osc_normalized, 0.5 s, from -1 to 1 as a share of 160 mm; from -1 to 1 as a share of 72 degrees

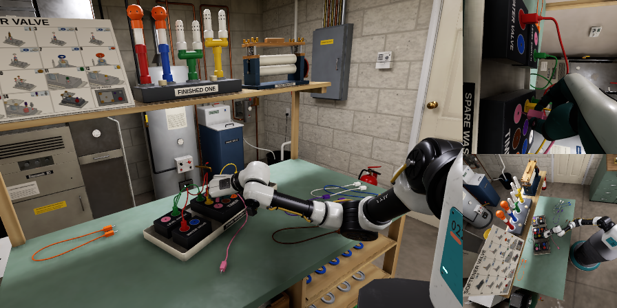R 542 -508 93, 31 -67 -68, 94 33 11, 2, tips 15 36 125, 16 61 126, 7 44 65, -10 42 57, -22 41 52. Base. Camera 284 299 547, 23 -92 -32, -97 -22 -6

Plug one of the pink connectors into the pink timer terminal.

[0.005, -0.001, -0.037, -0.033, 0.048, -0.001, 1.00, 0.000, 0.000, 0.000, 0.000, 0.000, 0.000, 0.000, 0.000, 0.000, 0.000, 0.000, 0.000, 0.000, 0.000, 0.000, 0.000, 0.000, 0.000]
